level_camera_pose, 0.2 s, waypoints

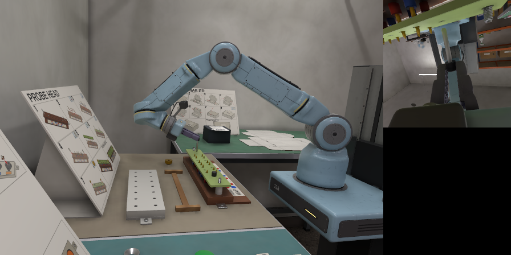R 27 192 890, 93 36 -9, 10 0 100, 12. Base. Camera 306, 1 17 98, 100 -7 0
R507548473593536491510500600012 B500500500

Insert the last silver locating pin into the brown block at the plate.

R507548473593537491509500600000
